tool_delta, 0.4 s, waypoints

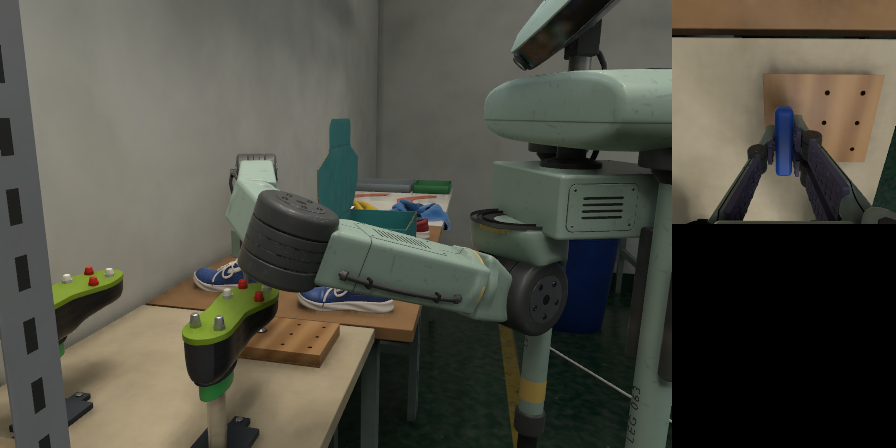R -141 345 914, -1 100 0, 97 1 -25, 16. Camera 420, 0 21 98, 100 0 0

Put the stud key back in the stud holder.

R500500501500500500528
